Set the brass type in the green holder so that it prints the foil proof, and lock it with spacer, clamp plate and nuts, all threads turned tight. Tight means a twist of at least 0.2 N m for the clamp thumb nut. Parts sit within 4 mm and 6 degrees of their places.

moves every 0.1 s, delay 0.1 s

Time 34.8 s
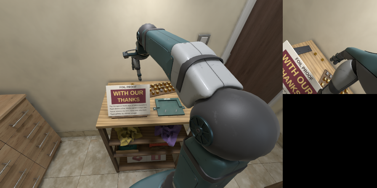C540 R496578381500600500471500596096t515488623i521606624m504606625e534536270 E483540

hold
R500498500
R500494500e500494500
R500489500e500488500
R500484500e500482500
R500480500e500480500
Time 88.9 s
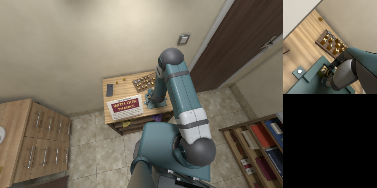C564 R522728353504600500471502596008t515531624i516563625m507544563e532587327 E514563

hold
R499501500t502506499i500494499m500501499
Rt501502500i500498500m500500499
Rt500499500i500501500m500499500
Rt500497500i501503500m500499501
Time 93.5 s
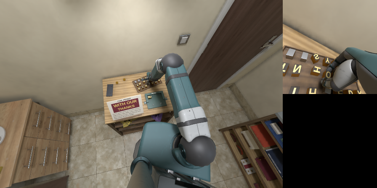C564 R516728395485599493501507600009t516529624i515563625m507543571e535596330 E514563

R511482469501501500500m500500497
R516490454501502500500
R519496444501502500500m500500497
R521499440501502500500
R521503439500503500500m500500497
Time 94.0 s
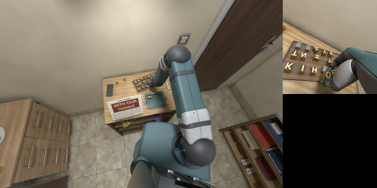C564 R523720377485599495503505600009t516529624i515563625m507544566e538582326 E514563

R520505441500503500500
R519506446501503500500
R517507453t499508498m500501499
R512511466500502500500
R507515478
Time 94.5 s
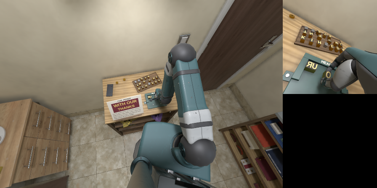C564 R532722349484599498508503600009t516529624i515563625m507544563e542582327 E514563

R504514489
R501510497
R500506500499494496500
R499503500499489492500
R498502500500487492500
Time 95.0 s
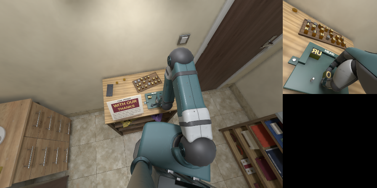C564 R535728341487599497506504600009t515529624i515563625m507545563e542588329 E514563

R498502501500489493500t501508498
R499501501500493496500
hold
hold
R499501500500497498500
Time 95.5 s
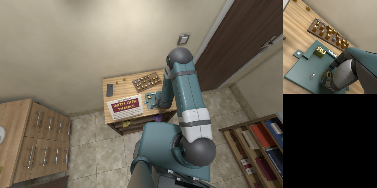C564 R535728341497600496491503600009t515530624i515562625m507545563e541588329 E514563

R498501500500494496500
R495499504500495497500
R492498509500498500500
R489498516t499506498i501493498
R487498521500500502500t499505499i501495499
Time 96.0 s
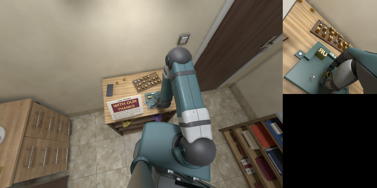C564 R533728343500600496486504599009t515530624i515562625m507545563e539587328 E514563

R489499522m500500501
R491500520500500501500t500505499
R492500514500500501500t501506498i501493498
R492500507500500501500t501507498i501492498
R493500502500500501500t501508498i501491497
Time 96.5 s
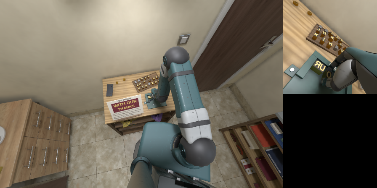C564 R528728353498600496485504599009t514530624i516563626m507544564e537586328 E514563

R494500499500500501500m500501499
hold
Rt501509498
hold
hold
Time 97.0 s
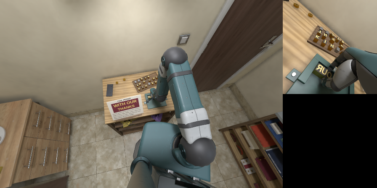C564 R525728353497600496485504599009t515530624i515562625m507545563e535586327 E514563

R499501500t501504499i501496499
Rt500499500i500499500
Rt500497500i500502500
R500500500t500496500i500503500
R500496499i500503500
R501490499t500499500i500503500m500500501
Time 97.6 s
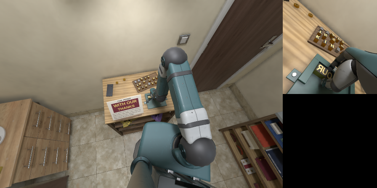C564 R525728353497600496485504599013t514527624i515564625m507545563e535586327 E514563

R500482500i500503500m500499505
R499479505500499499500m500498507
R497482520499496497500t501500500m500498507
R495489535499493495500m500498504
R493497547499491494500m499499503
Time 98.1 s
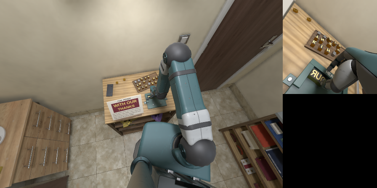C564 R525720357499600496483504598015t515526624i515568625m507543569e536578325 E514563

R491502551499490493500m499500502
R492506545500491494500m500500502
R494508537500492495500m500501502
R496507528500494496500
R497505520501496498500
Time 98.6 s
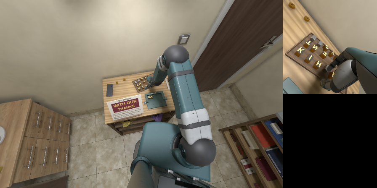C564 R521721380511599495468509594015t515526624i515568625m506542573e535584327 E514563

R499503510501498499500m500501501
hold
hold
hold
R500501501500499499500
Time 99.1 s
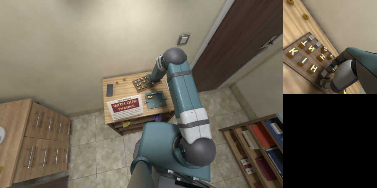C564 R521723385513599496464509593015t515526624i515568625m506544574e535587328 E514563

R499502502501497498500
R499502502502494497500
R499503503502492496500
R499503503502492495500
R499503503502493496500
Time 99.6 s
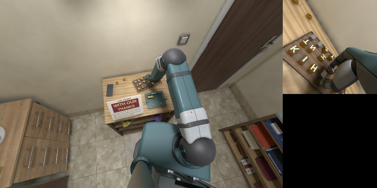C564 R521724387518598499458509590015t515526624i515568625m506544574e534588328 E514563

R499504503502494497500
R499507502502495497500
R500510501
R500511500
R500509500
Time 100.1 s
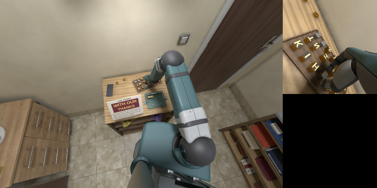C564 R520727388523597504449509586015t515526624i515568625m506544574e534592329 E514563

R500507500
hold
hold
hold
R500501498t500503500i500496500
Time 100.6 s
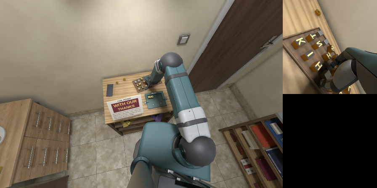C564 R520730388523597504449509586015t515526624i515568625m506544574e534595329 E514563

R500501497
Ri500496500
Rt500503500i500495500
hold
Rt500499501i500499500
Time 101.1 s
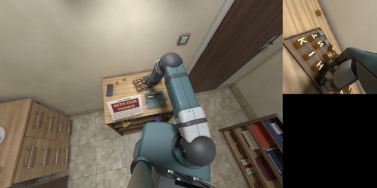C564 R520730387523597504449509586010t515529624i515564626m506544574e534594329 E514563

Rt500503499i500496498m500500499
R500499500t500507498i501493497m500500497
R500495500t501509498i501492498
R501489499t501509498m500500497
R501480497m500500497
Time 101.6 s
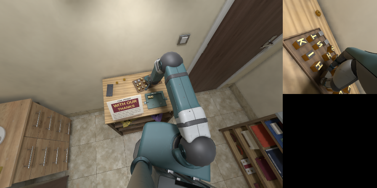C564 R520729387523597504449509586009t515529624i515562625m506544572e534594329 E514563

R502474493i501492498m500500497
R507478477m500500497
R513486460501501500500
R516493449502501500500m500500497
R517498446502501500500
